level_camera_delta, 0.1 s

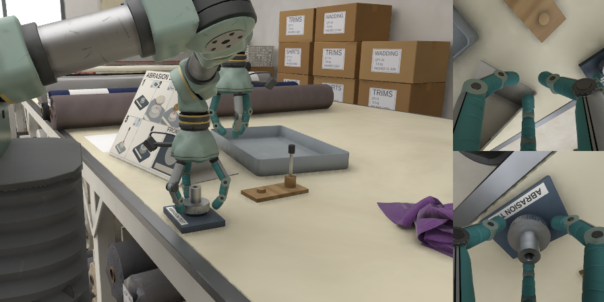R -61 300 821, 0 100 0, 61 0 79, 67, tips 0 -41 146, 36 20 146, -36 21 146. L 16 191 1017, 0 100 0, 25 0 -97, 30, tips 0 23 146, 20 -11 146, -20 -12 146. Base. Camera 339, 0 23 97, 100 -1 0

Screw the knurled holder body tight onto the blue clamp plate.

R500500500500483500501t500500500i500500500m500500500 L500500500500500500499t500500500i500500500m500501500 B500500500
